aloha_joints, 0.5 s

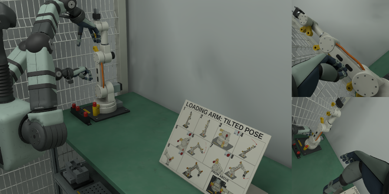R joints 169 -17 33 53 51 -72 -15, 469 13 1362, 0 0 -100, 100 0 0, 81, tips 13 -10 103, 18 89 104, 3 90 105, -11 90 102. L joints 131 3 -29 88 -46 36 -9, 692 271 1084, 66 -21 -73, -73 9 -68, 0, tips 13 -33 105, 20 -42 105, 5 -43 106, -9 -34 55. Torso joints 720. Base. Camera -455 -1053 1657, 72 58 -37, 62 -78 -1
[2.279, 0.046, -0.504, 1.541, -0.804, 0.636, -0.154, 0.00, 0.013, -0.033, 0.105, 0.020, -0.042, 0.105, 0.005, -0.043, 0.106, -0.009, -0.034, 0.055, 2.951, -0.298, 0.573, 0.921, 0.887, -1.259, -0.265, 1.00, 0.013, -0.010, 0.103, 0.018, 0.089, 0.104, 0.003, 0.090, 0.105, -0.011, 0.090, 0.102, 0.720, 0.000, 0.000, 0.000]

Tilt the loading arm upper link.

[2.172, 0.175, -0.475, 1.442, -1.036, 0.993, -0.333, 0.00, 0.013, -0.039, 0.103, 0.019, -0.039, 0.104, 0.005, -0.039, 0.104, -0.009, -0.034, 0.052, 2.951, -0.298, 0.573, 0.921, 0.887, -1.259, -0.266, 1.00, 0.013, -0.010, 0.103, 0.018, 0.089, 0.104, 0.003, 0.090, 0.105, -0.011, 0.090, 0.102, 0.720, 0.000, 0.000, 0.000]
